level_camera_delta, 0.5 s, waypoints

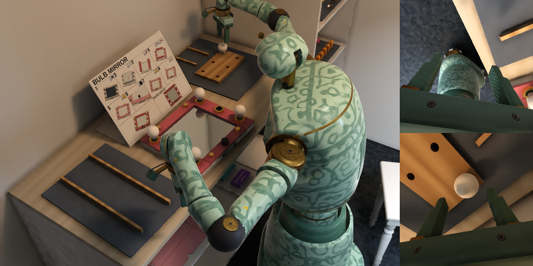R 50 1135 1880, -1 100 0, -43 -1 90, 59. L -115 1100 915, -1 100 1, -27 -1 96, 72. Base. Camera 2029, -4 68 73, 100 5 0

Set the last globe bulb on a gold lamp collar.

R498556500499501499500 B500500500
